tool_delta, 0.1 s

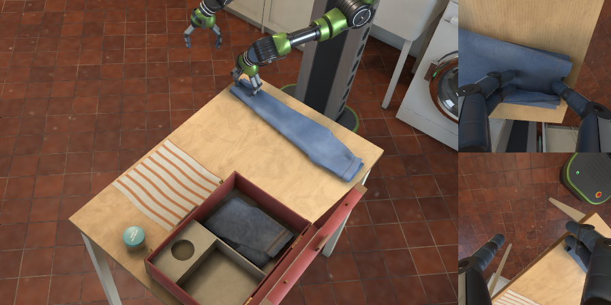R -45 1191 1450, 0 100 -1, 99 0 11, 90, tips 0 -54 146, 12 53 147, -12 53 147. L 121 1302 1337, 1 100 -1, -78 2 63, 54, tips 0 35 145, 12 -36 146, -12 -36 146. Base. Camera 1323, 4 79 62, 100 -5 0

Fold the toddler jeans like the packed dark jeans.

R500500500500500500501t500500500i500500500m500500500 L500504501500500500499t500500501i500502500m500501500 B500500500
